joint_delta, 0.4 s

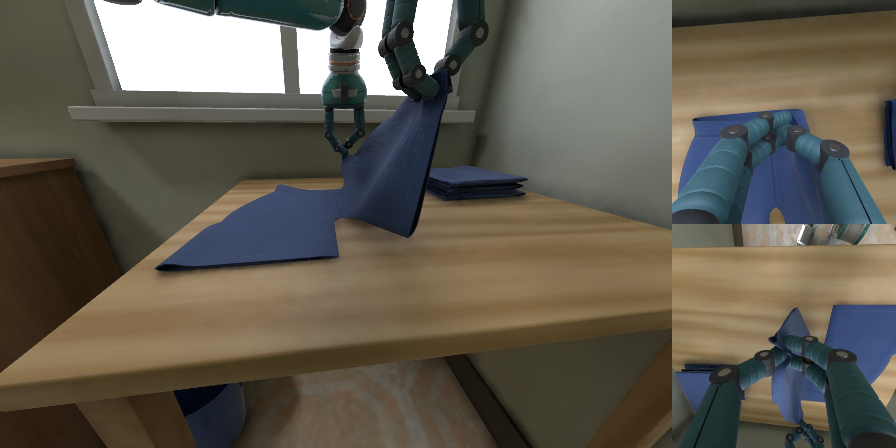R joints 130 43 -71 98 103 -101 -29, 466 -13 952, 5 -8 -100, -41 91 -10, 0, tips 0 -5 141, 12 6 144, -12 7 144. L joints 118 43 -73 60 -101 84 -34, 712 126 870, 28 5 -96, 21 -98 1, 0, tips 0 -2 142, 12 0 145, -12 3 143. Torso joints 351. Base. Head 13 23. Camera 181 21 909, 90 21 -38, 23 -97 0

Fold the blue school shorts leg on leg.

R567428460455534505534501t500522486i500481490m500480489 L483566518576513491522500t500492496i500508497m500505498
